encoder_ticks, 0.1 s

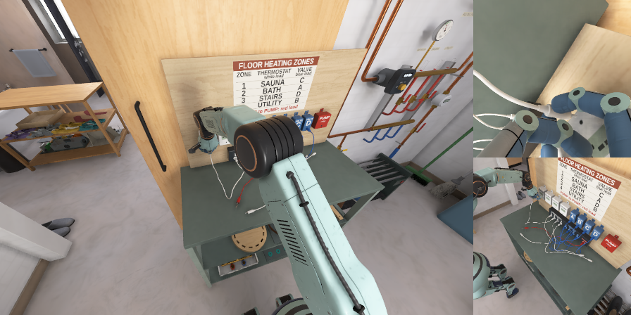R joints -14 39 65 -9 47 17, 685 144 173, 37 0 -93, 93 0 37, 18, tips 0 28 101, 10 2 133, -12 3 133. Torso joints 277. Base. Camera 53 186 685, 72 -21 -66, -28 -96 0
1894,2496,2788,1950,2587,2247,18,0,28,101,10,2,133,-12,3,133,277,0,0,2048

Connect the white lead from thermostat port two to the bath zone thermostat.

1898,2500,2781,1954,2589,2241,4,0,28,101,1,1,127,-2,1,127,277,0,0,2048
